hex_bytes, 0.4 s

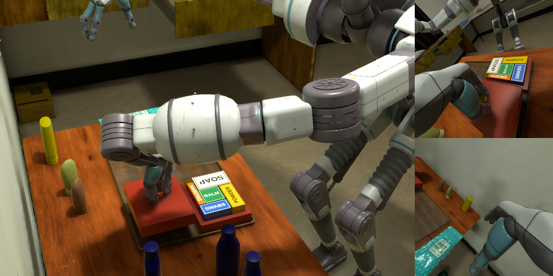R -294 681 1614, 0 100 0, -80 0 -60, 119, tips 21 -14 152, 30 130 154, 6 130 155. L -120 875 1070, -1 100 -1, -39 -1 -92, 17, tips 21 -34 153, 30 -71 154, 5 -71 154. Base. Camera 972, 0 56 83, 100 0 0

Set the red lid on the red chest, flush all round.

8008008008008008000008008008008008008008008008008927796AA800800800FCB8017E37F47FE8127F67FF81A7EC800800800
